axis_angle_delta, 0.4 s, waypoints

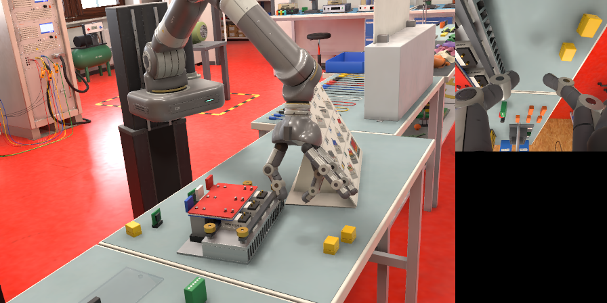R 747 -69 126, 17 -25 -95, 89 45 4, 35, tips 0 -30 175, 30 125 157, 0 28 178, -30 125 157. Base. Camera 1519 -767 606, -78 53 -34, 58 81 -8

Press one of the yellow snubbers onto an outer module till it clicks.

position: 8.7 2.6 -6.4; rotation: 0.20 0.78 -0.59 4.1; gripper: 3.5; thumb: 0.0 0.0 0.0; index: 0.0 -0.1 0.1; middle: 0.0 0.0 0.0; ring: 0.0 -0.1 0.0
base: 0.0 0.0 0.0
